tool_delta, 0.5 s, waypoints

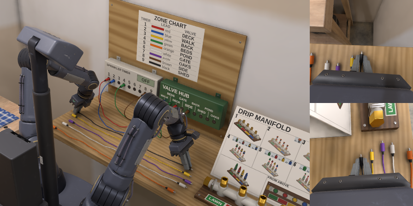R 208 1006 1189, 35 91 -23, -55 0 -84, 11. L -310 1005 1556, -34 91 26, 61 0 79, 11. Base. Camera 1026, 4 52 86, 100 -7 0

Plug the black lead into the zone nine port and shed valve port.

R516456414527500441490 L449546364473500558490 B500500500
